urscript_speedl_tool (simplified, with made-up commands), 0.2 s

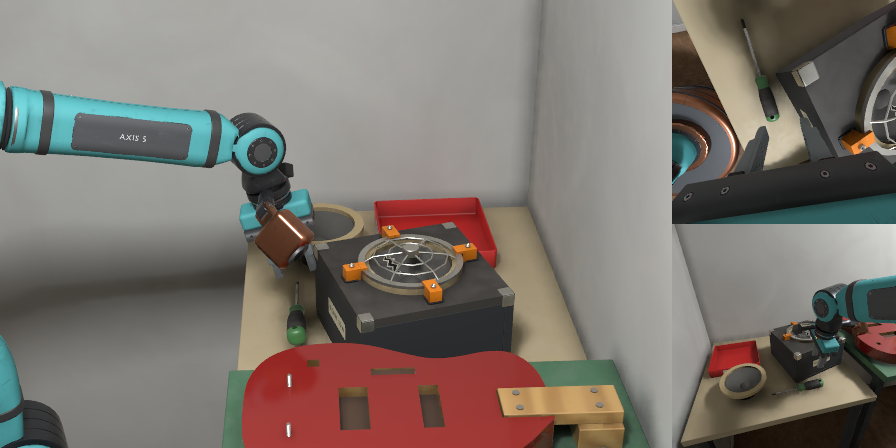R -82 915 1570, 25 97 0, 97 -25 1, 44. Base. Camera 1814, -1 47 88, 100 2 0

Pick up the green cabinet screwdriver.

speedl(in_tool([0.000, -0.031, 0.109, -0.02, 0.04, -0.04]), a=5)
rq_move(152)
set_base([0.000, 0.000, 0.00])
